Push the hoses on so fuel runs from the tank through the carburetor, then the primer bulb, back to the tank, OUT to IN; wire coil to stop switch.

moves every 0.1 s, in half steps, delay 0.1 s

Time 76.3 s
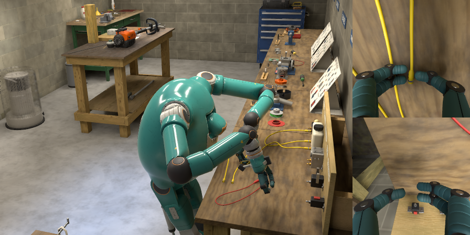C523 R581716572536591478533510594021t500480629i512518630m488518630e496679549 L578742670499600500581500442013t500515629i512485630m488484630e611677738

Lt500497500i500505500m500505500
Lt500497500i500505500m500505500
Lt500497500i500505500m500505500
Lt500502500i500505500m500502500
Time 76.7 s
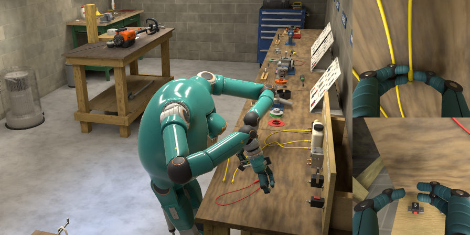C523 R581716572536591478533510594021t500480629i512518630m488518630e496679549 L578742670499600500581500442007t500512629i512489631m488488631e611677738

Lt500502500i500505500m500500499
Li500506500
hold
Lt500497499i500502499m500502500
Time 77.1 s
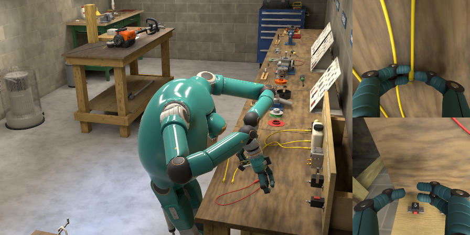C523 R581716572536591478533510594021t500480629i512518630m488518630e496679549 L578742670499600500581501442007t500514630i512491631m488488630e611677737

Lt500492496i500506496m500506498
Lt500487492i500510493m500510495
Lt500487492i500511493m500511494
hold
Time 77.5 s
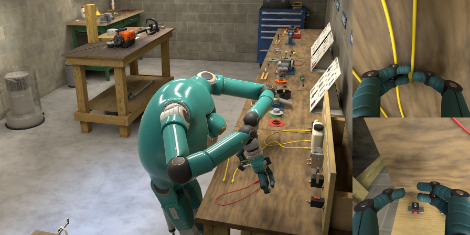C523 R581716572536591478533510594021t500480629i512518630m488518630e496679549 L578742670499600500581501442003t500510628i512492630m488489630e611677737

Li500511494
Li500512494m500511495
L502496499
L502486499
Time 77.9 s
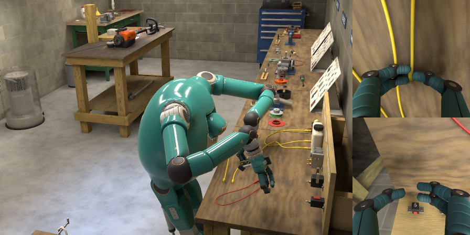C523 R581716572536591478533510594021t500480629i512518630m488518630e496679549 L578742670499600500581501442002t500510628i512492630m488489630e611677737

L502478499
L500470500
L500464500492490496500
L504460499484476490500
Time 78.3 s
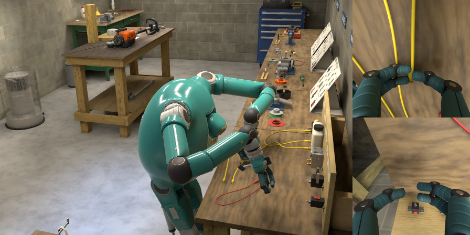C523 R581716572536591478533510594021t500480629i512518630m488518630e496679549 L578737670500600499582499443002t500510628i512492631m488490630e611674737

L513458494475462487500
L524460488471452488500
L534468481470448491500
L544478473470446493500
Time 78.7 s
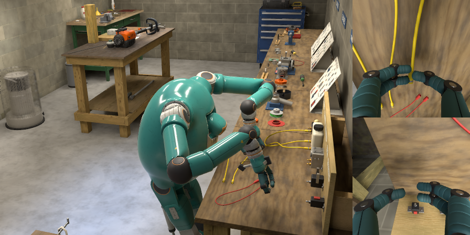C523 R581716572536591478533510594021t500480629i512518630m488518630e496678549 L582728668512598482594483472002t500510628i512492631m488490630e612671743

L550484471472442497500
L553486470475442502500
L555488468479442507500
L554488466483440512500
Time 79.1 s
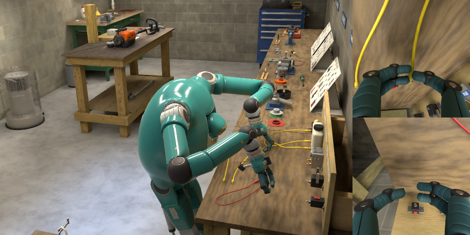C523 R581716572536591478533510594021t500480629i512518630m488518630e496679549 L593724661523593471597482518002t500510628i512492631m488490630e611673746

L557488467487442519500
L557488467491444524500
L555492470495444529500
L554496472498446532500
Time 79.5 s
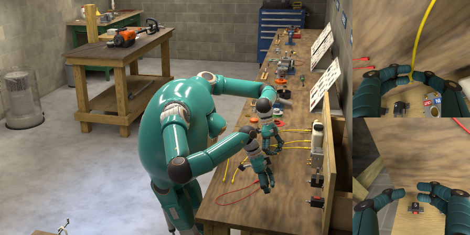C523 R581716572536591478533510594021t500480629i512518630m488518630e496679549 L606721654521594473581499559002t500510628i512492631m488490630e611676743

L555500476499450536500
L556502478500452540500
L552504479501454542500
L549506482502460537500
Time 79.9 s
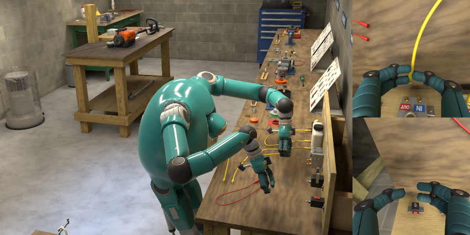C523 R581716572536591478533510594021t500480629i512518630m488518630e496679549 L618722648502598478549518585002t500510628i512492631m488490630e611677736

L542508486502474527500
L536508488501486516500
L530508490
L525506494
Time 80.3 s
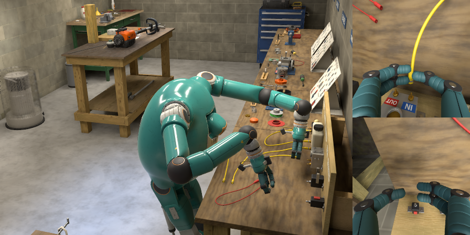C523 R581716572536591478533510594021t500480629i512518630m488518630e496679549 L626723645487597479530524592002t500510628i512492631m488490630e609678728

L514504498
hold
hold
hold
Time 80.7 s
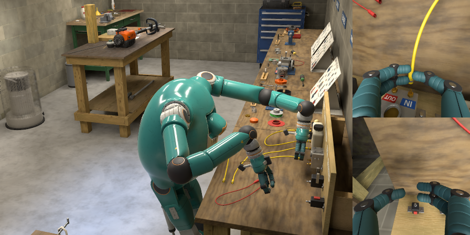C523 R581716572536591478533510594021t500480629i512518630m488518630e496679549 L628724644487597479530524592002t500510628i512492631m488490630e609678726

hold
L502500499
hold
hold
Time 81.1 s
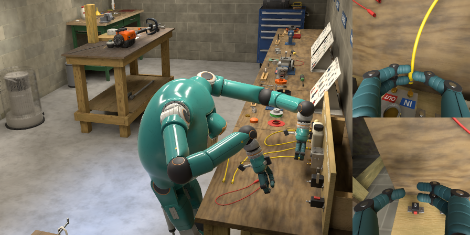C523 R581716572536591478533510594021t500480629i512518630m488518630e496679549 L629724644488597479530524592002t500510628i512492631m488490630e609678726

hold
hold
hold
hold
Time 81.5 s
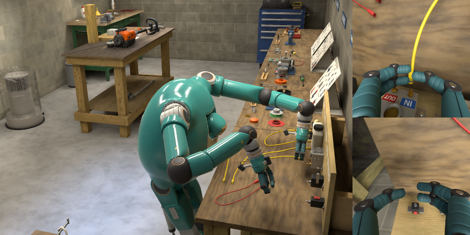C523 R581716572536591478533510594021t500480629i512518630m488518630e496679549 L629724644488597479530524592002t500510628i512492631m488490630e609678726

L504500499499496496500
L508500498498494492500
L508500499497494490500
L508502499497494490500
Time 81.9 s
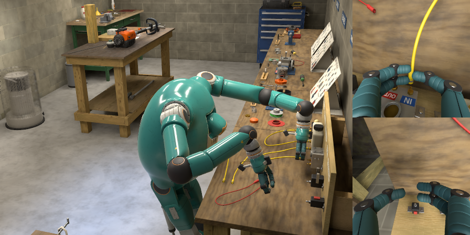C523 R581716572536591478533510594021t500480629i512518630m488518630e496679549 L630724644492597477528524593002t500510628i512492631m488490630e609678727

L510504497498496494500
L510504497
L509502495
L507502496t500488492i500513492m500511494
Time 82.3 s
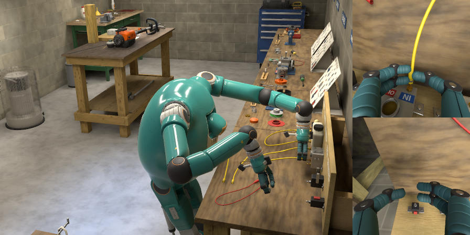C523 R581716572536591478533510594021t500480629i512518630m488518630e496679549 L632725644496597476527524593002t500510628i512492631m488490630e609678728

L505502496
L506502498
hold
L506500498
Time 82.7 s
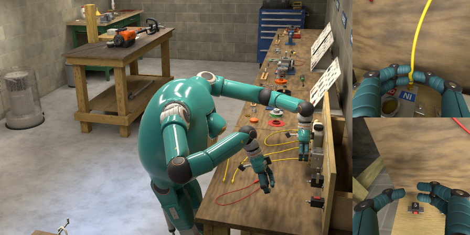C523 R581716572536591478533510594021t500480629i512518630m488518630e496679549 L633725643496597476527524593002t500510628i512492631m488490630e609678726

L508500498
L508500498
L510500499
L514500498
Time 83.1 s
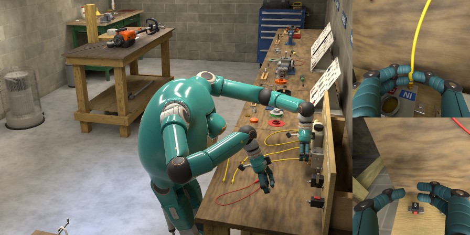C523 R581716572536591478533510594021t500480629i512518630m488518630e496679549 L634725643496597476527524593002t500510628i512492631m488490630e609678726

L515500495
L515500495
L518500496
L520500496
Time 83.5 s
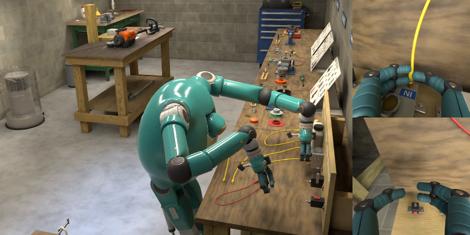C523 R580716572536591478533510594021t500480629i512518630m488518630e496679549 L634725642495597476527524593002t500510628i512492631m488490630e609677725

L520500496
L518500496
hold
hold
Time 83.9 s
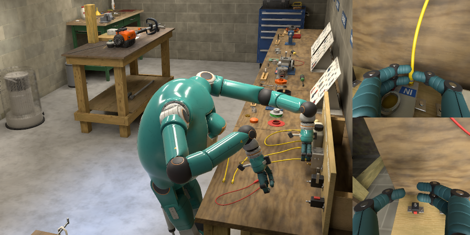C523 R580716572536591478533510594021t500480629i512518630m488518630e496679549 L635725642495597476528524593002t500510629i512492631m488490630e609677724

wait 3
L512500498
L508500499
L504500499
L500500500
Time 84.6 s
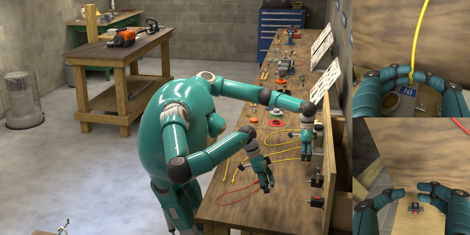C523 R581716572536591478533510594021t500480629i512518630m488518630e496679549 L635725642496597476528524593002t500510629i512493631m488490630e609677724

hold
hold
hold
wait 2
Lt500489493i500510493m500509495
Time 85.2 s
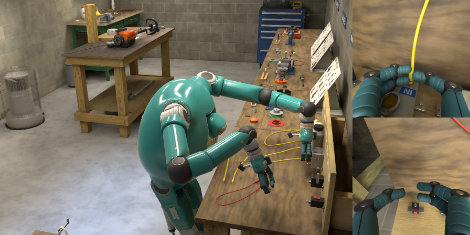C523 R581716572536591478533510594021t500480629i512518630m488518630e496679549 L635725642496597476527524593002t500510629i512493631m488490630e609677725

Lt500497497i500502497m500502498
Lt500506501i500492499m500494500
Lt500509502i500489500m500492501
Lt500509502i500489500m500492501
Lt500505500i500494500m500494500
Li500498500m500498500
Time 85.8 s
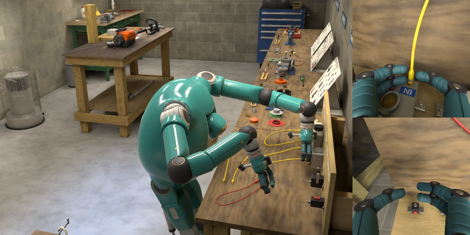C523 R581716572536591478533510594021t500480629i512518630m488518630e496679549 L636725642496597476527524593018t500518630i512483631m488483631e609677725

hold
Li500501500
hold
hold
Lt500499500
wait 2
L502500499
hold
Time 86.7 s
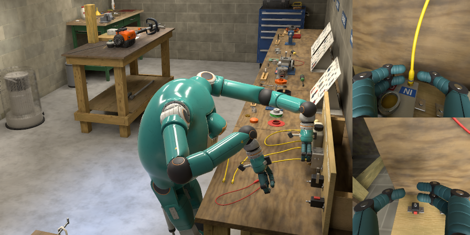C523 R581716572536591478533510594021t500480629i512518630m488518630e496679549 L635725642496597476527524593021t500519629i512482630m488481631e609677725

hold
hold
L499488504
L492474509
L471464516498502494500
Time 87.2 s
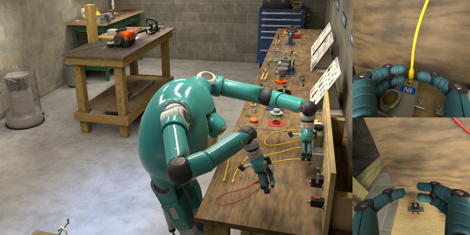C523 R581716572536591478533510594021t500480629i512518630m488518630e496679549 L635723643496597476527524593021t500519629i512482630m488481631e609677725

L450466522498508488500
L432478524498522473500e508494556
L421490517496534461500
L411498505495542458500
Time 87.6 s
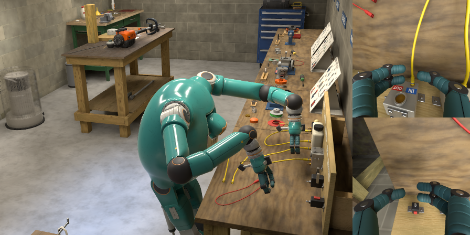C523 R581716572536591478533510594021t500480629i512518630m488518630e496678549 L624717647508596474541521589021t500519629i512482630m488481631e611675734

L408502494495546458500
L402504483496550461500
L400508476500552466500
L398508472502556474500
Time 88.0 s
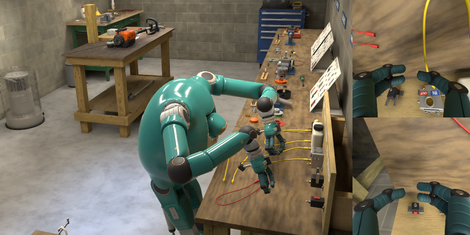C523 R581716572536591478533510594021t500480629i512518630m488518630e496679549 L604717645526589463574506567021t500519629i512482630m488481631e611676738

L396508471507558481500
L397508468513558489500
L399508467522558495500
L408512469528554502500
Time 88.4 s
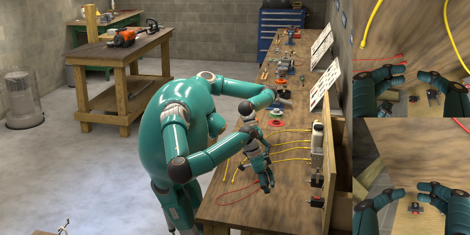C523 R581716572536591478533510594021t500480629i512518630m488518630e496679549 L581719639521589459595492529021t500519629i512482630m488481631e610675727

L415516471533552506500
L424524474538548507500
L431532476542546507500
L445538478540540508500
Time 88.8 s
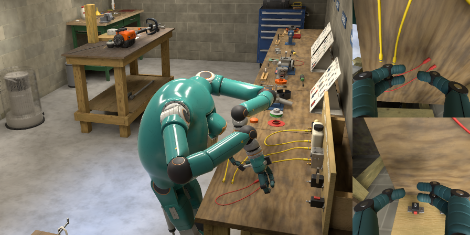C523 R581716572536591478533510594021t500480629i512518630m488518630e496679549 L562724633505598479599492488021t500519629i512482630m488481631e604671709

L457540483533534506500
L469534489520522502500
L480526496
L491514499500502500500
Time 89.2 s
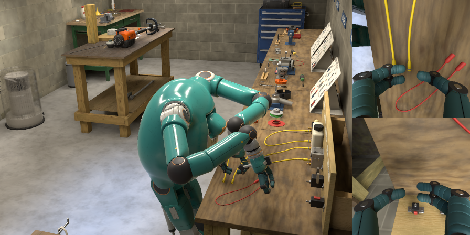C523 R581716572536591478533510594021t500480629i512518630m488518630e496679549 L553732630500600500594500467021t500519629i512482630m488481631e595672693

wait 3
L500500500
hold
hold
L501512502500496500500
L503524503500494500500
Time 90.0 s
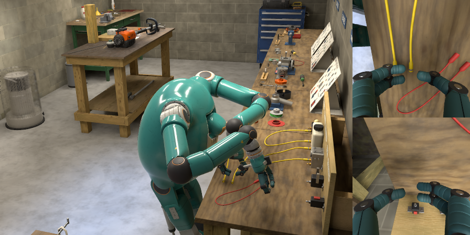C523 R581716572536591478533510594021t500480629i512518630m488518630e496679549 L553733630500600500594500466021t500519629i512482630m488481631e595673693

L503528503500494500500
L503526501500494500500
L500522500
L500518500
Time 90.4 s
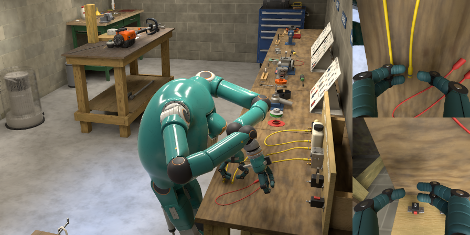C523 R581716572536591478533510594021t500480629i512518630m488518630e496679549 L553738631500600500596500471021t500519629i512482630m488481631e595676694

L506514500
L512510498
L510510497
L504512499
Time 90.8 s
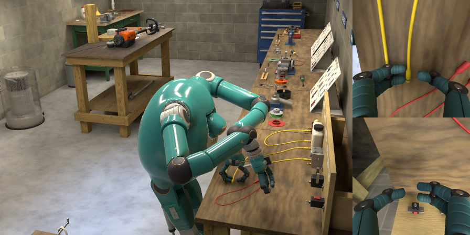C523 R581716572536591478533510594021t500480629i512518630m488518630e496679549 L554741631500600500596500471021t500519629i512482630m488481631e595678694

L500512500
Lm500499501
hold
Li500499501
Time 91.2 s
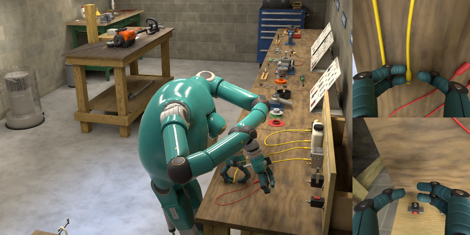C523 R581716572536591478533510594021t500480629i512518630m488518630e496679549 L555742630499600500596501471020t500519629i512482630m488483630e595678694

Lt500501501
hold
Lt500501502m500498502
Li500499502
Lt500497501i500503501m500503501
L498504501t500496501i500504501m500504501
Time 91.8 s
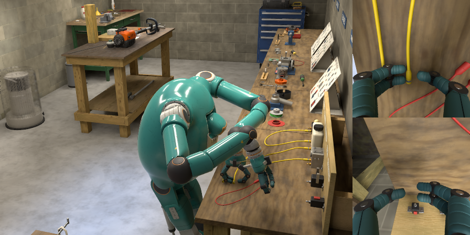C523 R581716572536591478533510594021t500480629i512518630m488518630e496679549 L555742630500600500596500471019t500519629i512482630m488483630e595678694

Lt500496500i500505500m500505500
Lt500496500i500505500m500505500
Li500505500m500505500
Lt500497501i500504501m500504501
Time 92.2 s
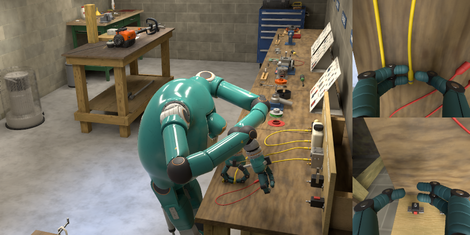C523 R581716572536591478533510594021t500480629i512518630m488518630e496679549 L555742630500600500596500471009t500514629i512488630m488488630e595678694

Lt500497501i500504501m500504501
Lt500502500i500505500m500499500
Li500505500
Li500505500
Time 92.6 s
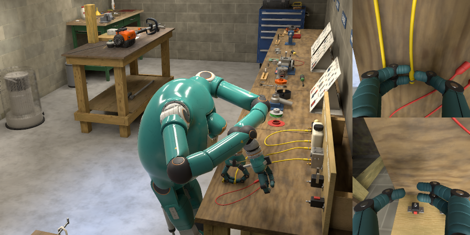C523 R581716572536591478533510594021t500480629i512518630m488518630e496679549 L555742630500600500596500471006t500514629i512492631m488490630e595678694

Lt500496499i500501499m500503499
Lt500490496i500504497m500507497
Lt500486493i500508495m500511495
Lt500487492i500510494m500511494
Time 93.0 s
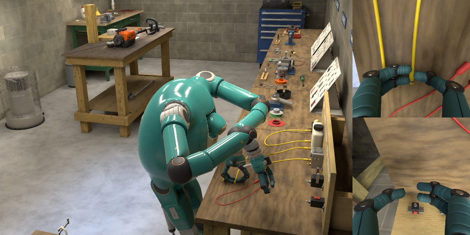C523 R581716572536591478533510594021t500480629i512518630m488518630e496679549 L555742630500600500596500471003t500512628i512493630m488491630e594678694

hold
Lt500488493
hold
L500502500
L500494500
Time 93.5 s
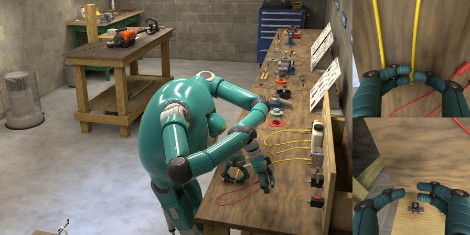C523 R581716572536591478533510594021t500480629i512518630m488518630e496679549 L555742630500600500596500471002t500511628i512493630m488491629e595678694

L500486500
L500478500
L501470502t500491495i500508496m500508496
L504456505491494499500t500494497i500506497m500506498
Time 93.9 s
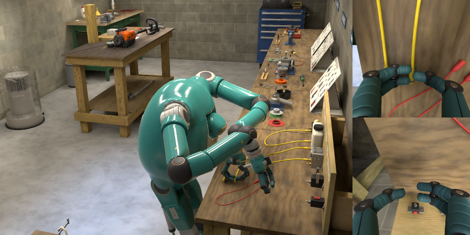C523 R581716572536591478533510594021t500480629i512518630m488518630e496679549 L555739630500600500596500471002t500511628i512493630m488491630e595677694

L509446514482486497500t500496498i500504498m500504499
L528452541475478495500t500497499i500503499m500503499
L551464568473472494500
L562478583473468494500
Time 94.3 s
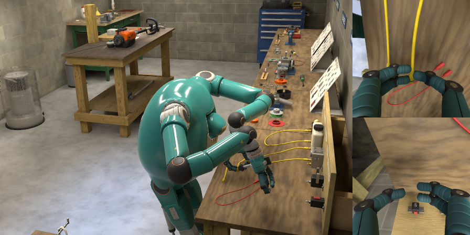C523 R581716572536591478533510594021t500480629i512518630m488518630e496678549 L560729637504599485598494484004t500512629i512492631m488491631e601672702

L564490587475468493500
L564496587478468490500
L566496586482468491500
L565494584485468492500
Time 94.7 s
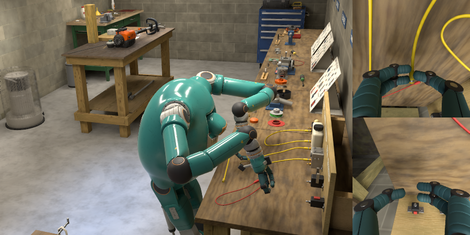C523 R581716572536591478533510594021t500480629i512518630m488518630e496678549 L574726655516594469599487510004t500512629i512492631m488491631e610673729

L565494584489468491500
L565494584494468494500
L567494584499468498500
L566494582502468499500
